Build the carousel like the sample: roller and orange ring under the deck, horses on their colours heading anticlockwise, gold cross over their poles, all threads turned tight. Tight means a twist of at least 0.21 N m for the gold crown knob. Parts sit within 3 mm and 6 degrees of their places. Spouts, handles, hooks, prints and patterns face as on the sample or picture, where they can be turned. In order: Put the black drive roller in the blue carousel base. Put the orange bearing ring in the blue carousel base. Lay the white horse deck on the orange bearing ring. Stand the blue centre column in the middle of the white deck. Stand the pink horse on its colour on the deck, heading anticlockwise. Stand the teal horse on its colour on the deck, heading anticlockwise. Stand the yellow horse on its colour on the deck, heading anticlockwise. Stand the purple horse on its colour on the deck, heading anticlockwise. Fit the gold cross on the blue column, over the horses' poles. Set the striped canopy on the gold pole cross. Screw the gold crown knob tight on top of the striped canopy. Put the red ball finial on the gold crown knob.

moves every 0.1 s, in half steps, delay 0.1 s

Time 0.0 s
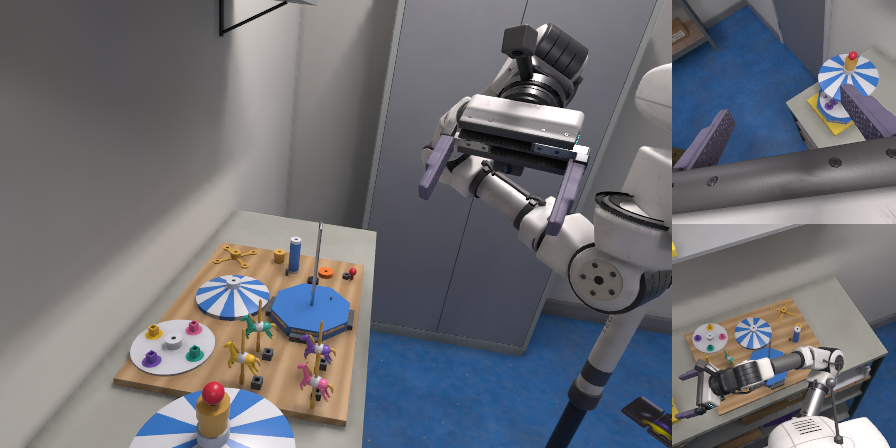C525 R538537342459557428413501550110e562553459

hold
R500494500
R500480500e500482500
R500464500e500464500
R500450500e500450500
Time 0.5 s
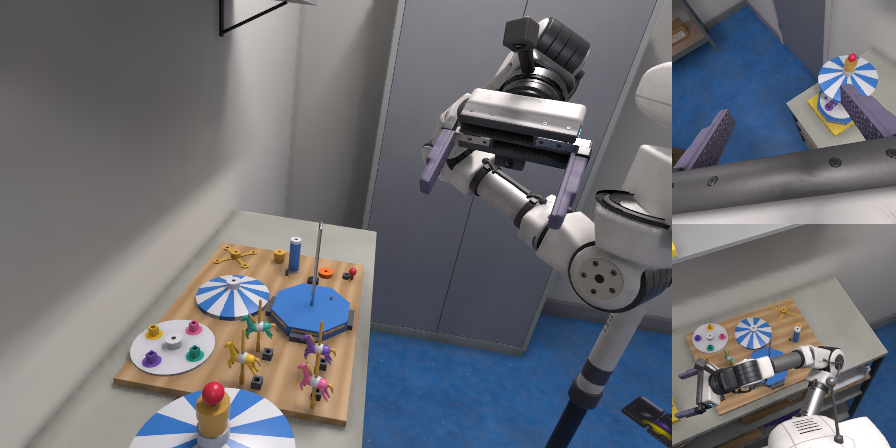C525 R538533342459557428413501550110e562550459

R500450500e500450500
R500454500e500454500
R500468500e501464502
R500484500
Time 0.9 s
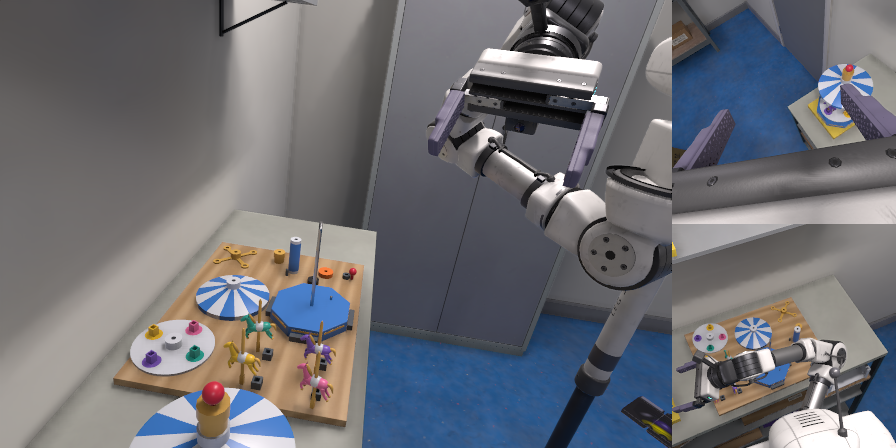C525 R538523342459557428413501550110e562540459

hold
hold
hold
hold
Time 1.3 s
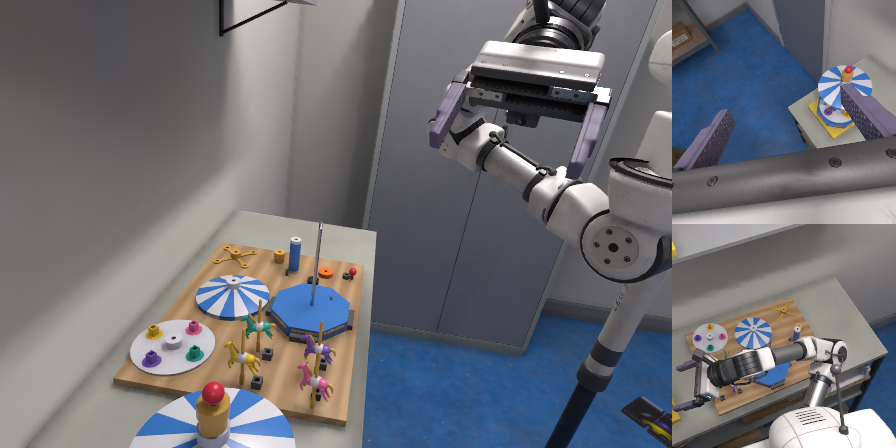C525 R538523342459557428413501550110e562540459

hold
R500500500 B498495503
B496487507
B493477512
B491469515
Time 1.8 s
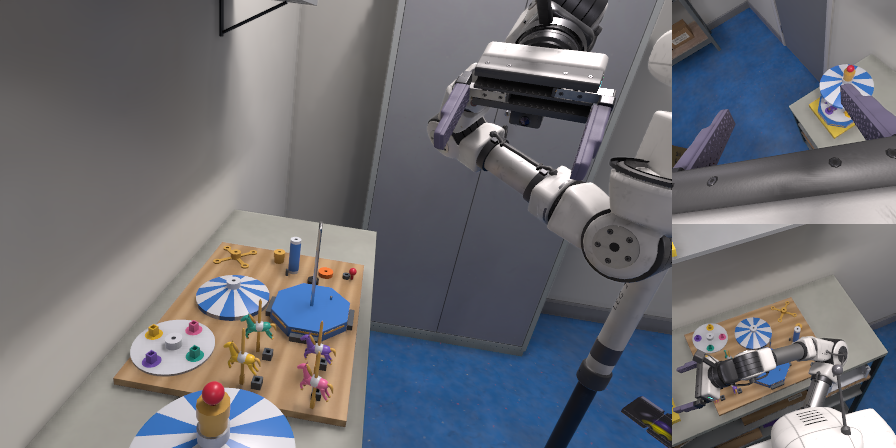C525 R542524344461557427412501548110e563540461

B489464519
B489461521
B489460521
B489461520
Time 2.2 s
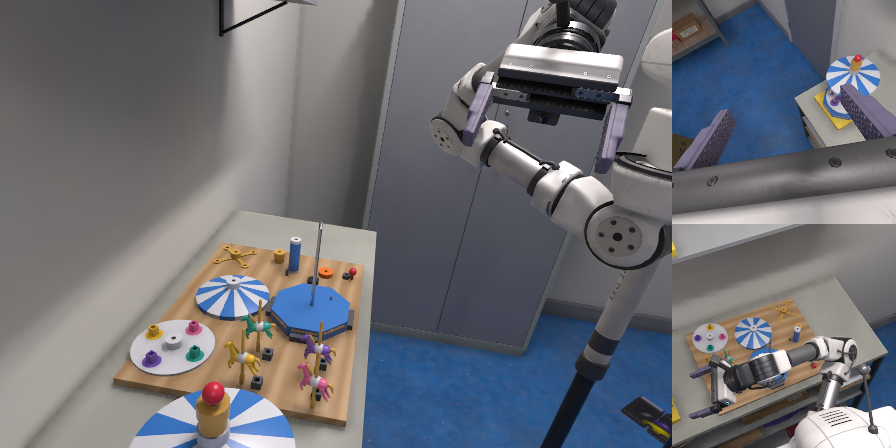C525 R551523350465557426410501543110e566540469

B490466518
B492473514
B494481510
B497489506
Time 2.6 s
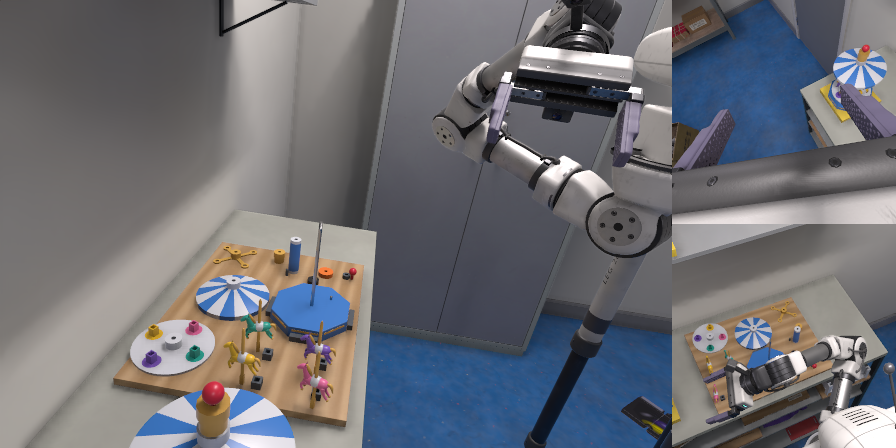C525 R558523357468557424408501539110e568540475

hold
hold
R498504500500500500460 B500500500
R492514520500502500460
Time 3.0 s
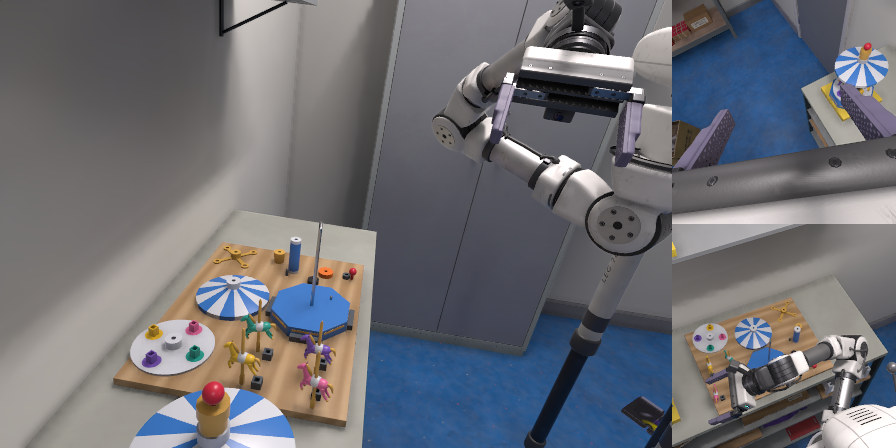C525 R558524356468557424408501539110e568540476

R484526542500502500460
R472540565502504500500
R466552576504506499460
R464558585504506499463
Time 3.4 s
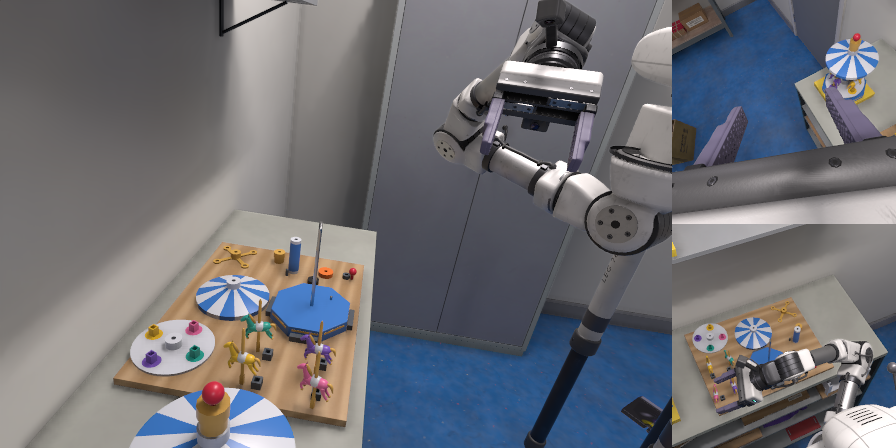C525 R554531368466557425409501541070e574552483

R463560589504508497500
R463562589504510497500
R461562589505512497500
R461562591507512496500
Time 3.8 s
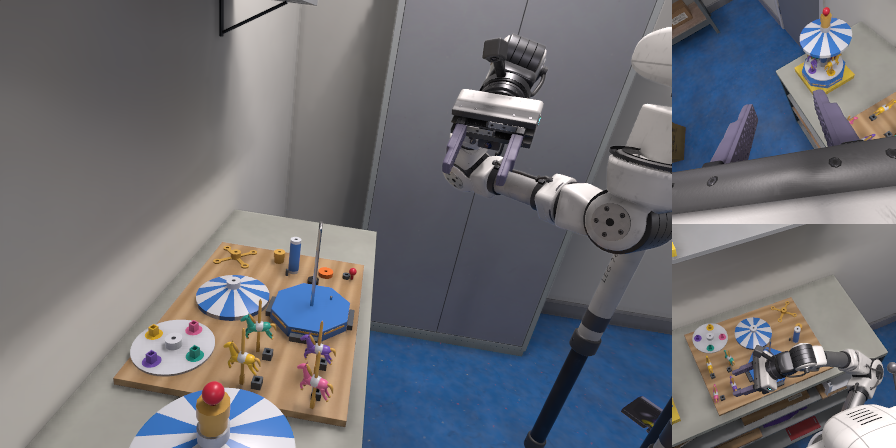C525 R545545388462560429412501548044e586571490

R461562591507514496500
R461562591507516496500e559568511
R463562591507518496500
R463560591507518496500
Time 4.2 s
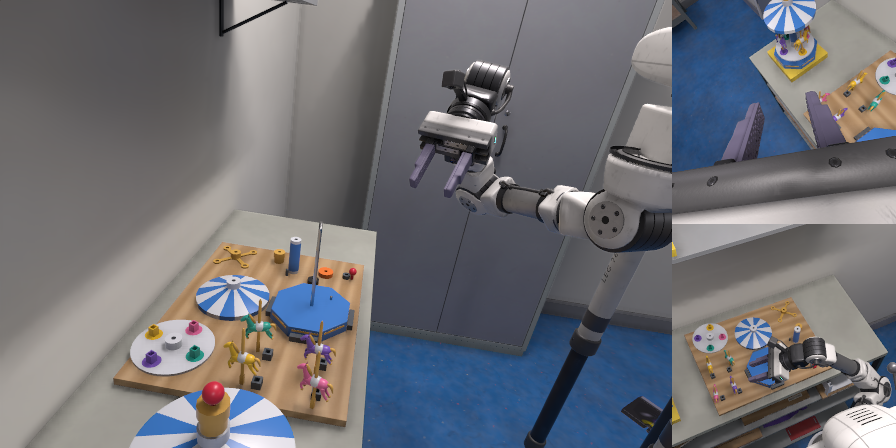C525 R538556404457563435417501556044e598585492

R461562591509520494500
R462562593509520494500
R461562591509520494500
R464560593507520495500
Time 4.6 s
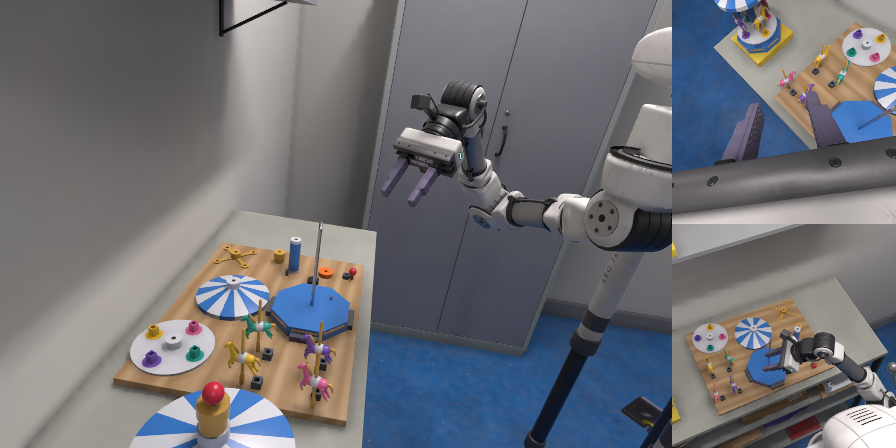C525 R531568422452568445425500566044e609593492

R463560591507520495500
R463562591507518495500
R463562591507518493500
R463562591505516495500
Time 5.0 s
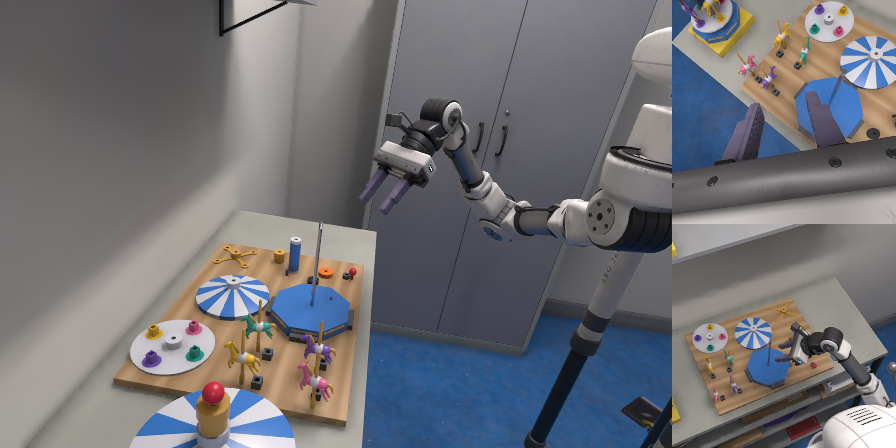C525 R522582443448573455435501576044e616599491

R465560591505514495500
R465560591505512495500
R465560591503512495500
R463560589504510497500
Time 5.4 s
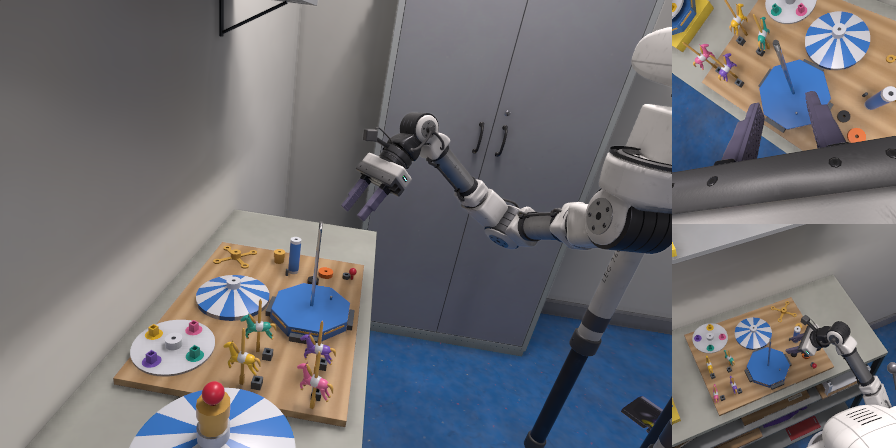C525 R516593459447575460441501581044e619602489

R465558589504508497500
R469554580504506497500
R471548571502506500500
R476538556502504500500e491508494
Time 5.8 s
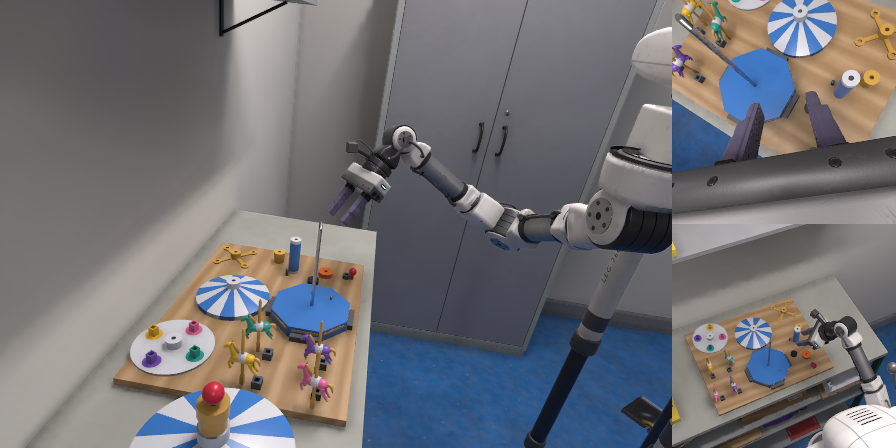C525 R509605477446576464445500584044e619603489

R484528542
R490514522502502500500
R498504509
R500500500
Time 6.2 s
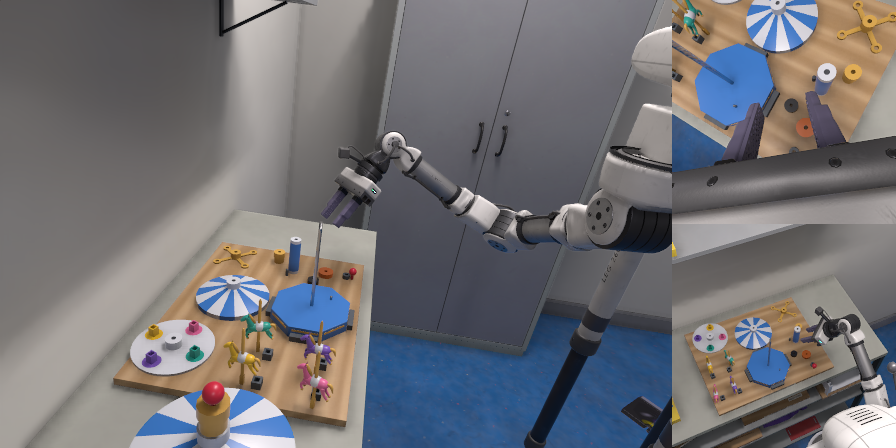C525 R507607481446577465446500584044e617604488

hold
hold
R497510495500508500494
R494520491502518498500
R494528489503528493500
